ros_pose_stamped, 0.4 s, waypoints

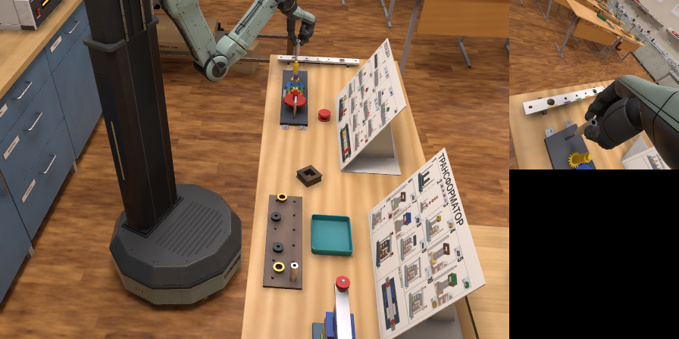R 302 500 159, 0 0 -100, 50 87 0, 6, tips 19 42 148, 31 68 150, 8 67 149, -14 51 67. Base. Camera 983 -1142 1053, -35 66 -66, 88 48 2
pose: {position: {x: 0.3022, y: 0.5003, z: 0.1593}, orientation: {x: -0.259, y: -0.966, z: 0.001, w: 0.001}}
gripper: {position: 0.0063}
thumb: {thumb_x: 0.0195, thumb_y: 0.0420, thumb_z: 0.1479}
index: {index_x: 0.0309, index_y: 0.0682, index_z: 0.1497}
middle: {middle_x: 0.0078, middle_y: 0.0667, middle_z: 0.1494}
ring: {ring_x: -0.0142, ring_y: 0.0514, ring_z: 0.0674}
base: {forward: 0.0000, left: 0.0000, turn_left: 0.000}

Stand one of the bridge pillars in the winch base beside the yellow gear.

pose: {position: {x: 0.3017, y: 0.4994, z: 0.1319}, orientation: {x: -0.259, y: -0.966, z: 0.001, w: 0.001}}
gripper: {position: 0.0000}
thumb: {thumb_x: 0.0212, thumb_y: 0.0551, thumb_z: 0.1438}
index: {index_x: 0.0295, index_y: 0.0611, index_z: 0.1472}
middle: {middle_x: 0.0072, middle_y: 0.0603, middle_z: 0.1462}
ring: {ring_x: -0.0143, ring_y: 0.0514, ring_z: 0.0673}
base: {forward: -0.0001, left: 0.0000, turn_left: -0.001}
